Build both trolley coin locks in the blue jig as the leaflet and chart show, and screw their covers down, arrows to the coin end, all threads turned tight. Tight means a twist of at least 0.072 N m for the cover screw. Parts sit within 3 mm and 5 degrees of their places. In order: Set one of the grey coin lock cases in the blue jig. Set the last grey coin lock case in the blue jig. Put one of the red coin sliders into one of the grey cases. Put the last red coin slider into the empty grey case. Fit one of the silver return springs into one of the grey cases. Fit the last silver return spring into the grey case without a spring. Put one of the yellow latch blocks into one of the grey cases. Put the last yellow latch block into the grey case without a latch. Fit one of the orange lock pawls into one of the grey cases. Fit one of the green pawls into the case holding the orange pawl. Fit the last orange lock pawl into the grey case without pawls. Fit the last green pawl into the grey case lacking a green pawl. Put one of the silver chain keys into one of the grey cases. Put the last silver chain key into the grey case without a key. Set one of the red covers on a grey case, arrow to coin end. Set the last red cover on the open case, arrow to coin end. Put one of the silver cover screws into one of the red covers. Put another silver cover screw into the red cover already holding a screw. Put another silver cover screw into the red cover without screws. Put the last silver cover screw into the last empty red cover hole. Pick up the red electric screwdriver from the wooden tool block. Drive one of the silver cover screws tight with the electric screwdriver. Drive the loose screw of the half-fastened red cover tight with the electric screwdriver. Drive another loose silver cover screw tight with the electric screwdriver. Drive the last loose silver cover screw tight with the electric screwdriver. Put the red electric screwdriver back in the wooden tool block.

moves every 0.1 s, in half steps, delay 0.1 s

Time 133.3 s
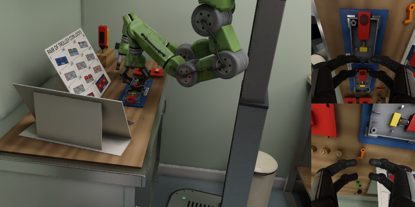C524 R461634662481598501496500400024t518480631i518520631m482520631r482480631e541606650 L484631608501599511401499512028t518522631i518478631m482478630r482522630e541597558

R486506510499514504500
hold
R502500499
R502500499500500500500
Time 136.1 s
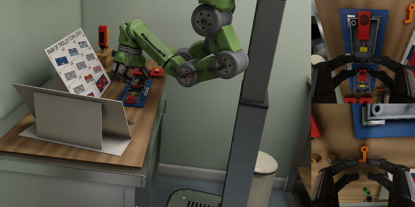C524 R458644663480598503487500401016t518484631i518516631m482516631r482484631e542610650 L484631608501599511401499512028t518522631i518478631m482478630r482522630e540597558

Rt500503500i500495500m500495500r500505500
Rt500500499i500497500m500495500r500505500
Rt500498499i500500499m500495500r500505500
Ri500500499m500495500r500505500
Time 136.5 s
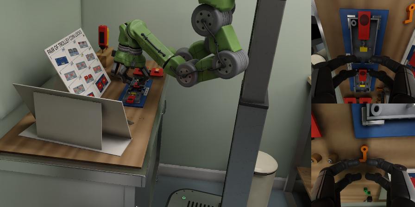C524 R458644663480598503486501401011t518486631i518513632m482510631r482490631e542610650 L484631608501599511401499512028t518522631i518478631m482478630r482522630e540597558

Rt500499500m500495500r500505500
Rt500503499i500495498m500498498r500502498
Rt500506498i500492497m500495496r500505496
Rt500506500i500495500m500497499r500503499
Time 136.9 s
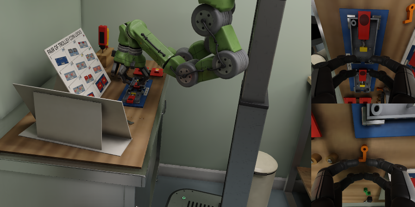C524 R458644663480598503486501401011t518485630i518512630m482507631r482493631e542610650 L484631608501599511401499512028t518522631i518478631m482478630r482522630e540597558

Rt500503499i500497498m500497499r500503499
Rt500505497i500494496m500494497r500506497
Rt500506496i500491494m500491495r500509495
Rm500491495
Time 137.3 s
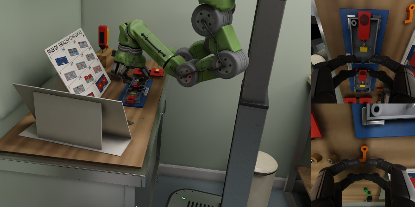C524 R458644664480598503486501401011t518486631i518513631m482506630r482494630e542610650 L484631608501599511401499512028t518522631i518478631m482478630r482522630e540597558

R502490499
R504478499
R508468498498510501500
R513468496498522499500
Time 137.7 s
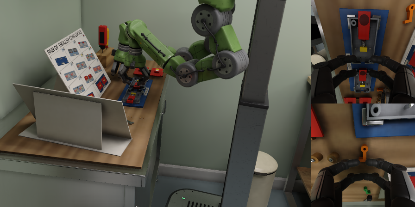C524 R458642663480598503486500401011t518486631i518513631m482506630r482494630e542609650 L484631608501599511401499512028t518522631i518478631m482478630r482522630e540597558

R523474493497540497500
R533480492496556495500
R538484493498568494500
R539490492498574494500
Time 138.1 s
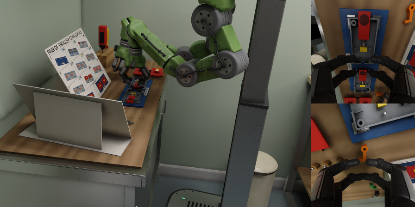C524 R463637662483598507456499410011t518486631i518513631m482506630r482494630e543608648 L484631608501599511401499512028t518522631i518478631m482478630r482522630e540597558

R541492492498576494500
R543494489499578496500
R543494489501578498500
R544494487504576499500
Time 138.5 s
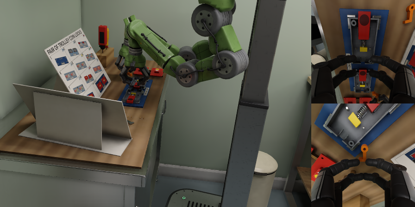C524 R472635661492599513416500446011t518486631i518513631m482506630r482494630e547607646 L484631608501599511401499512028t518522631i518478631m482478630r482522630e540597558

R546494486506572500500
R545496484506568500500
R541500484504558501500
R535502485504546501500
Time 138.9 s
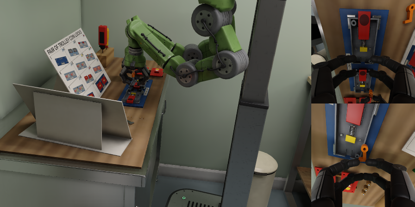C524 R481634658499598519400501494011t518486631i518513631m482506630r482494630e553602644 L484631608501599511401499512028t518522631i518478631m482478630r482522630e540597558

R524510491504530501500
R513514496502516501500
R508512498
hold
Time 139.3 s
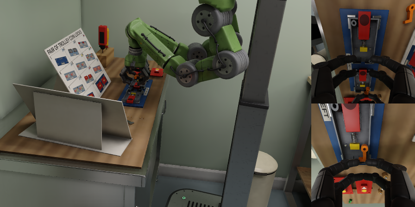C524 R485637657502598521401500513011t518486631i518513631m482506630r482494630e556603644 L484631608501599511401499512028t518522631i518478631m482478630r482522630e540597558

hold
Re506466500
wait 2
R499504498499500498500
R499508498501500496500
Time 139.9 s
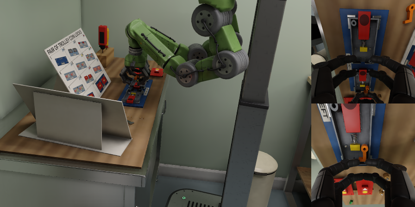C524 R485637657503598521401500513011t518486631i518513631m482506630r482494630e556603644 L484631608501599511401499512028t518522631i518478631m482478630r482522630e540597558

R501508498e496494499
R502506499e500496500
R502506499e501498502
R502506499e501502502
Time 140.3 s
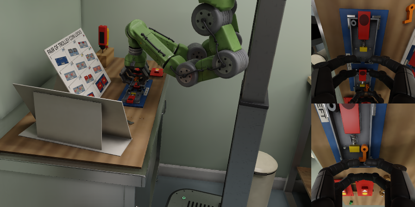C524 R485639657504598521401502513011t518486631i518513631m482506630r482494630e556602643 L484631608501599511401499512028t518522631i518478631m482478630r482522630e540597558

Re500500500 L502500499
hold
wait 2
Rt500503498i500495498m500496498r500504498
Rt500499500i500499500m500499500r500501500
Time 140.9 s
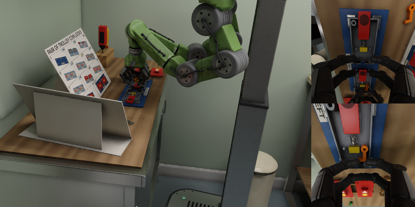C524 R485639657504598521401502513011t518486631i518513631m482506630r482494630e556602643 L484631608501599511401499512028t518522631i518478631m482478630r482522630e540597558

Ri500501500m500501500r500499500
Rt500498500i500502500m500502500r500498500
Rt500497500i500503500m500503499r500497499
Rt500494500i500508500m500511500r500489500
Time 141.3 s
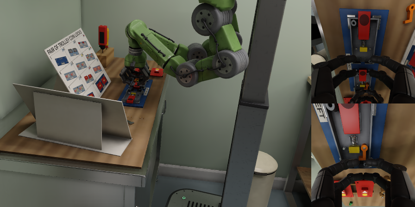C524 R485639657504598521401502513013t518484631i518514631m482508631r482492631e556602643 L484631608501599511401499512028t518522631i518478631m482478630r482522630e540597558

Rt500497500i500505500
hold
Rm500504500r500496500
Rt500501500
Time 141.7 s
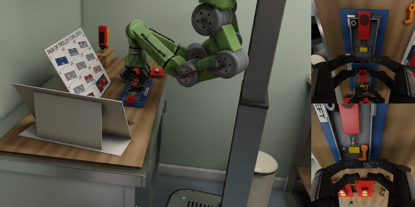C524 R485639657504598521401502513022t518481631i518519631m482517631r482483631e556602643 L484631608501599511401499512028t518522631i518478631m482478630r482522630e540597558

R502500499
hold
R502496499
R502490499
R502478499
R502466499
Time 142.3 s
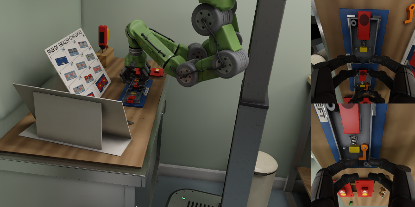C524 R485638657504598521401502513021t518481631i518519631m482518631r482482631e556601643 L484631608501599511401499512028t518522631i518478631m482478630r482522630e540597558

R502462499
R502462499
R502470499
R502484499
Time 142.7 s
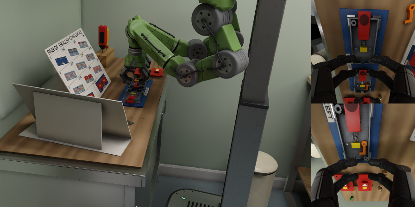C524 R485631657504598521401501513021t518481631i518519631m482518631r482482631e555595643 L484631608501599511401499512028t518522631i518478631m482478630r482522630e540597558

hold
hold
hold
R505498515t500499500i500501500m500502500r500498500
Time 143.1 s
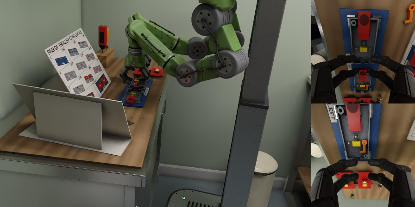C524 R485630657504598521401502513021t518481631i518519631m482518631r482482631e555595643 L484631608501599511401499512028t518522631i518478631m482478630r482522630e540597558

R506496534498502501500
R507494558498506501500m500501500
R508494577498510501500
R512494590500514500500
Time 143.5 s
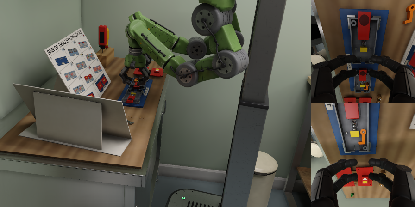C524 R486629667505598520401502516023t518481631i518520631m482520631r482480631e555595646 L484631608501599511401499512028t518522631i518478631m482478630r482522630e540597558

R516492595501516502500
R521492598501518502500
R525494599501520502500
R531496597502520499500
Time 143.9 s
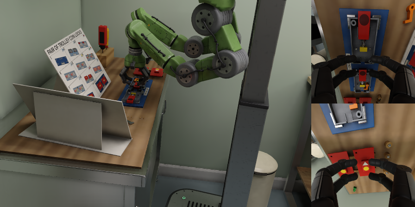C524 R490628687506598518404501529023t518481631i518520631m482520631r482480631e554595652 L484631608501599511401499512028t518522631i518478631m482478630r482522630e540597558

R535498596502520499500
R540500592502520499500
R546504591502522501500
R553508587502522501500
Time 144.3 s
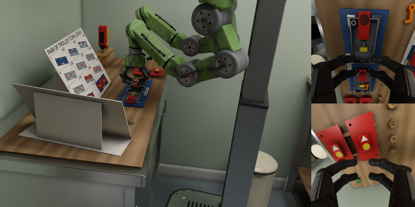C524 R496628705509598517409501540023t518481631i518520631m482520631r482480631e553595658 L484631608501599511401499512028t518522631i518478631m482478630r482522630e541597558

R556510583502520499500
R557514581502518499500
R559518579502516499500
R557518573502514499500
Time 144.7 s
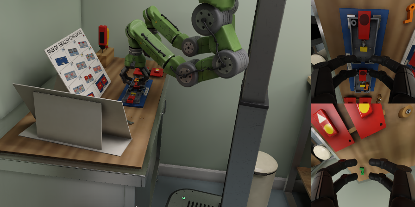C524 R509632724511598516416501554023t518481631i518520631m482520631r482480631e555598666 L484631608501599511401499512028t518522631i518478631m482478630r482522630e541597558

R552516564502512499500
R541514548502510501500
R531508533502506501500
R517502516
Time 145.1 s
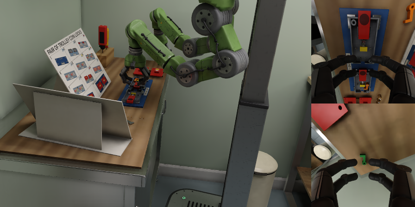C524 R517635735512598516420500560023t518481631i518520631m482520631r482480631e557601670 L484631608501599511401499512028t518522631i518478631m482478630r482522630e541597558

hold
Re506460492
Re506460492
hold
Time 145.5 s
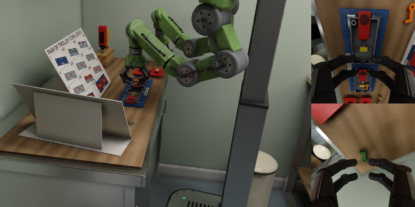C524 R518635736512598516420500560023t518481631i518520631m482520631r482480631e557601671 L484631608501599511401499512028t518522631i518478631m482478630r482522630e540597558

hold
hold
R499498498
hold
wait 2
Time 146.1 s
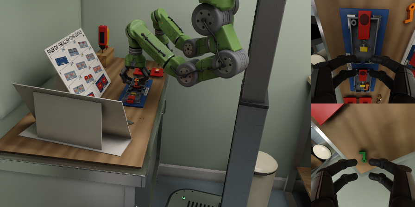C524 R518635736512598516420500560023t518481631i518520631m482520631r482480631e557601671 L484631608501599511401499512028t518522631i518478631m482478630r482522630e540597558

R503512497500502500500
R503526495
R501534496
R501534498
R502526499
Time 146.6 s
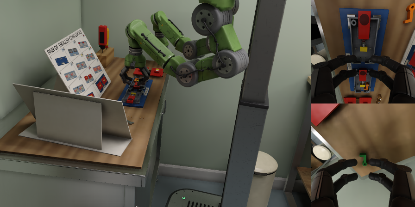C524 R518641736513598516421500561023t518481631i518520631m482520631r482480631e557605670 L484631608501599511401499512028t518522631i518478631m482478630r482522630e540597558

R501518498
R501508498
hold
hold
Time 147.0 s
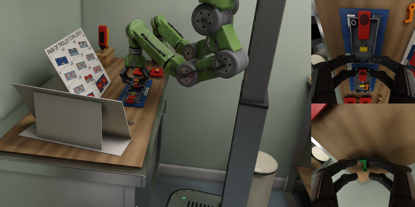C524 R518644736512598516420500561023t518481631i518520631m482520631r482480631e557606670 L484631608501599511401499512028t518522631i518478631m482478630r482522630e540597558

hold
R501498498500502500500t500506500i500494500m500495500r500505500
hold
Rm500495500r500505500
Rt500503500i500494500m500495500r500505500
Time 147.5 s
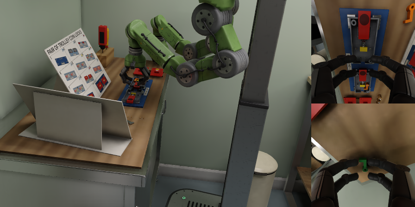C524 R518644736513598516421500561015t518485631i518516631m482517631r482483631e557606670 L484631608501599511401499512028t518522631i518478631m482478630r482522630e540597558

Rt500498500i500497500m500495500r500505500
Ri500500499m500495500r500505500
R501498498m500495500r500505500
Rm500495500r500505500
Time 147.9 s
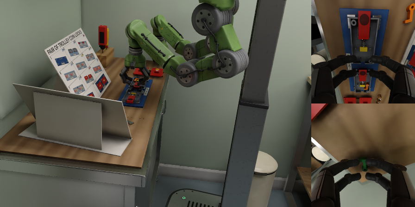C524 R518644736513598516421500561012t518485631i518513631m482511631r482488631e557606670 L484631608501599511401499512028t518522631i518478631m482478630r482522630e540597558

Rm500495500r500505500
Rt500501499m500498499r500503499
Rt500504499i500496499m500497498r500503498
Ri500498500m500497499r500503499
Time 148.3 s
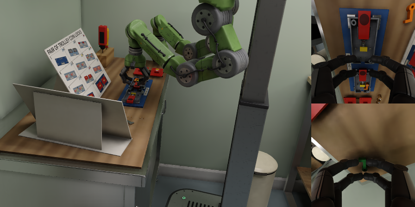C524 R518644736513598516421500561014t518485631i518514630m482507631r482493631e557606670 L484631608501599511401499512028t518522631i518478631m482478630r482522630e540597558

Rt500506500i500495500m500497500r500503500
Rt500502499i500498499m500498499r500502499
Rt500503498i500494497m500495497r500505497
Rt500505496i500491494m500492494r500508494
R502488499
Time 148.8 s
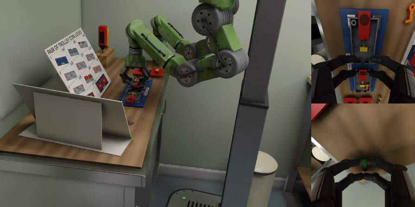C524 R518644736513598516421500561011t518487631i518514631m482506631r482494631e557606670 L484631608501599511401499512028t518522631i518478631m482478630r482522630e540597558

R499476498502498499500t500507496i500490494m500491495r500509495
R495468491499492498500i500490495
R491468484497486497500
R487472477495476497500
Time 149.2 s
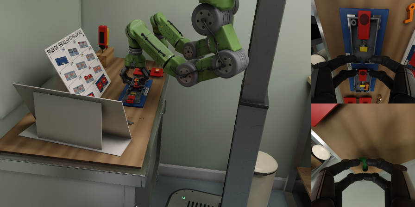C524 R517639735513598516418502557011t518487631i518514631m482506630r482494630e557603670 L484631608501599511401499512028t518522631i518478631m482478630r482522630e540597558

R483478472493470498500
R480484468491466497500
R480486468491464497500
R481490470493464496500
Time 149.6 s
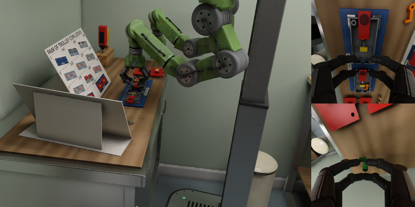C524 R513635729512598514407506536011t518487631i518514631m482506630r482494630e556600668 L484631608501599511401499512028t518522631i518478631m482478630r482522630e540597558

R481492470493464498500
R481494470491464498500
R483494472491464498500
R483494472491466498500
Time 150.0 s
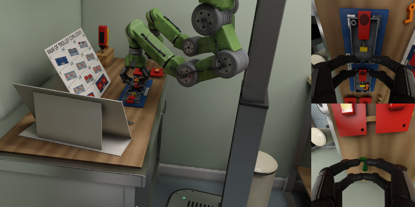C524 R509634723510599511401509511011t518487631i518514631m482506630r482494630e555597666 L484631608501599511401499512028t518522631i518478631m482478630r482522630e540597558

R483496472493466498500
R483496472493464498500
R484494474493464498500
R484494474491464498500
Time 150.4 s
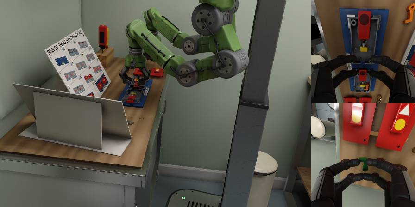C524 R505634718510599509401511489011t518487631i518514631m482506630r482494630e555596665 L484631608501599511401499512028t518522631i518478631m482478630r482522630e540597558

R486496473492464500500
R487498470494464500500
R487496470494464500500
R485496471494464500500
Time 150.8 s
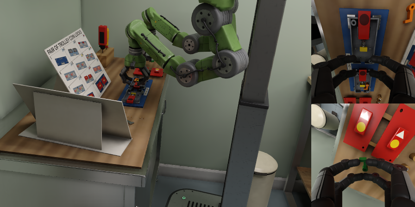C524 R502633712508599506409510461011t518487631i518514631m482506630r482494630e555593663 L484631608501599511401499512028t518522631i518478631m482478630r482522630e540597558

R485496471494464500500
R488498472494464500500
R490496474494468500500
R494498481496480501500
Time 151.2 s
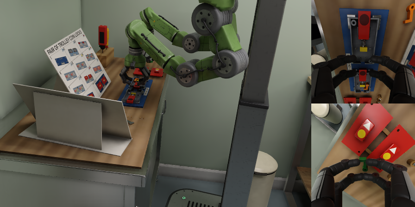C524 R499633707508600503421508439011t518487631i518514631m482506630r482494630e555592661 L484631608501599511401499512028t518522631i518478631m482478630r482522630e540597558

R498498492498492501500
R501500498498498501500
R502498499
Re503486497 Le498502501
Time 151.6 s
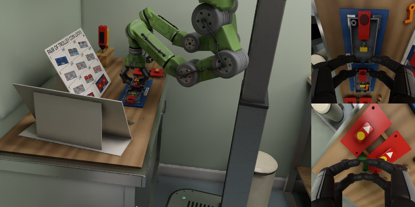C524 R498633706507600502424507435011t518487631i518514631m482506630r482494630e555591661 L484631608501599511401499512028t518522631i518478631m482478630r482522630e540597558

hold
hold
hold
R497498488498486501500
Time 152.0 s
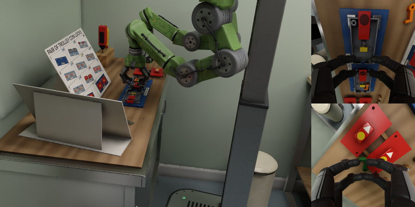C524 R498633706507600502424507436011t518487631i518514631m482506630r482494630e555590661 L484631608501599511401499512028t518522631i518478631m482478630r482522630e540597558

R491498478496472501500
R489496470494464502500
R489496470494464502500
R491498469494462502500
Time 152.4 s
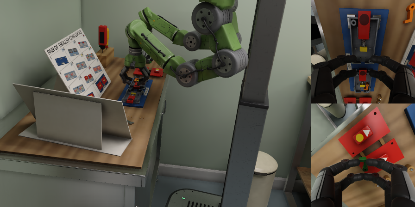C524 R496633701506600500440504420011t518487631i518514631m482506630r482494630e555589659 L484631608501599511401499512028t518522631i518478631m482478630r482522630e540597558

R493498469494464502500
R493498469494464502500e500504494
R493498469494464502500
R491498471494464502500
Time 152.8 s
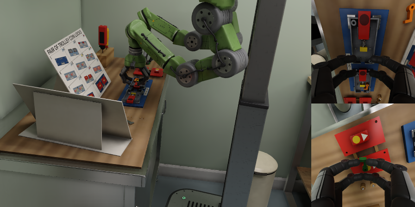C524 R494633695505600498462500407011t518487631i518514631m482506630r482494630e556589658 L484631608501599511401499512028t518522631i518478631m482478630r482522630e540598558

R493498469494464502500e500500494
R495498468495464504500e500504494
R495498468495464504500e502506493
R495498468493464504500e500504494
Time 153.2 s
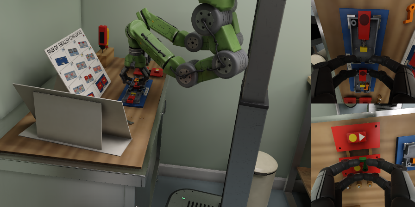C524 R493632688504600496487496401011t518487631i518514631m482506630r482494630e556589656 L484631608501599511401499512028t518522631i518478631m482478630r482522630e540598558

R495500468493464504500e502502493
R495498470495464504500e504500493
R497498470495464504500e504502493
R499498469495464506500e504506493
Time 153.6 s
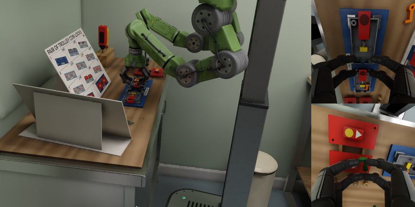C524 R491633682503600492513492401011t518487631i518514631m482506630r482494630e557589655 L484631608501599511401499512028t518522631i518478631m482478630r482522630e540598558

R499498467495464506500e506504492
R499498467495464506500e504502493
R499500467495464504500e504504493
R499500467495464506500e504508493 Le498498501
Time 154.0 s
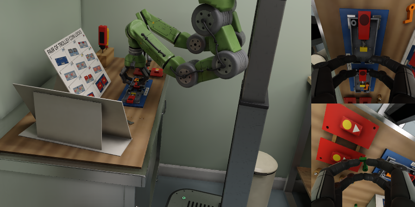C524 R491633676502599490538490408011t518487631i518514631m482506630r482494630e558590653 L484631608501599511401499512028t518522631i518478631m482478630r482522630e540598558

R499498467495466506500e506504492
R501498468495466506500e508502491
R503500468495464506500e506504492
R502500466496464507500
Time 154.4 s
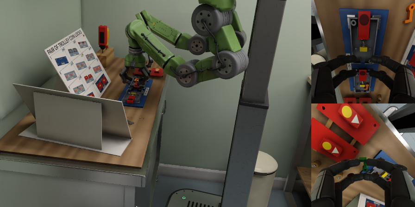C524 R491632670501599488558489419011t518487631i518514631m482506630r482494630e559591651 L484631608501599511401499512028t518522631i518478631m482478630r482522630e540598558

R502500466496464507500
R502498466496464507500
R502498466495464506500
R504500465496464507500
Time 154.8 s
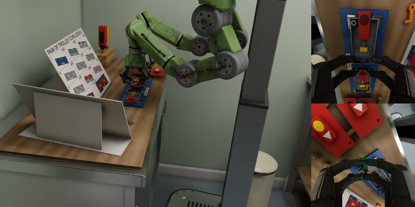C524 R491633663500599485577491437011t518487631i518514631m482506630r482494630e561592650 L484631608501599511401499512028t518522631i518478631m482478630r482522630e540598558

R504502463496464507500
R506502463496466507500
R505500461496466507500
R505502461497464509500
